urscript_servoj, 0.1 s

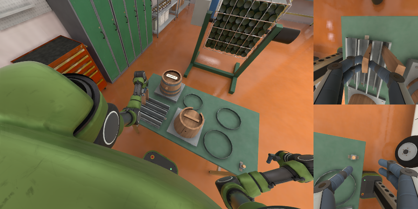R joints 43 13 99 14 -92 120, 427 -575 265, -23 -26 -94, -93 -24 30, 59, tips 0 -39 145, 12 37 146, -12 37 146. L joints 26 22 74 9 -75 155, 553 448 183, -30 -1 -96, 95 3 -30, 11, tips 0 14 146, 12 -14 147, -12 -13 147. Torso joints 784. Base. Camera 93 33 1003, 44 25 -86, 50 -87 0
servoj([0.7551, 0.2342, 1.7285, 0.2528, -1.6036, 2.0948]) # right
rq_move(136) # right
set_thumb([0.000, -0.039, 0.145]) # right
set_index([0.012, 0.037, 0.146]) # right
set_middle([-0.012, 0.037, 0.146]) # right
servoj([0.4498, 0.3842, 1.2857, 0.1619, -1.3024, 2.7094]) # left
rq_move(233) # left
set_thumb([0.000, 0.014, 0.146]) # left
set_index([0.012, -0.014, 0.147]) # left
set_middle([-0.012, -0.013, 0.147]) # left
set_torso([0.784])
set_base([0.000, 0.000, 0.0000])

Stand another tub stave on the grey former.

rq_move(135) # right
set_index([0.012, 0.038, 0.146]) # right
set_middle([-0.012, 0.038, 0.146]) # right
servoj([0.4482, 0.3842, 1.2909, 0.1608, -1.3079, 2.7104]) # left
rq_move(255) # left
set_thumb([0.000, 0.011, 0.145]) # left
set_index([0.012, -0.013, 0.147]) # left
set_middle([-0.012, -0.011, 0.147]) # left
set_base([0.000, 0.000, -0.0001])
